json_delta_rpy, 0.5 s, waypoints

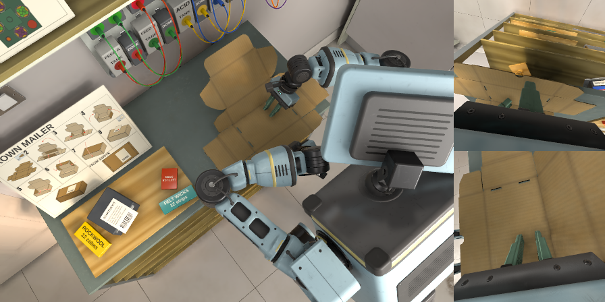R 552 -33 18, 1 51 -86, 100 -2 0, 24. L 384 27 43, 46 -4 -89, 6 100 -2, 0. Base. Camera 218 367 1165, 26 -15 -95, -61 -79 -4

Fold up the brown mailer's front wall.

{"right": {"position": {"x": -0.2, "y": -0.9, "z": -10.0}, "rotation": {"roll": -0.3, "pitch": 0.2, "yaw": 0.0}}, "left": {"position": {"x": 6.7, "y": 1.8, "z": -46.5}, "rotation": {"roll": -0.1, "pitch": -11.4, "yaw": 2.4}}, "base": {"forward": 0.0, "left": 0.1, "turn_left": 0.0}}
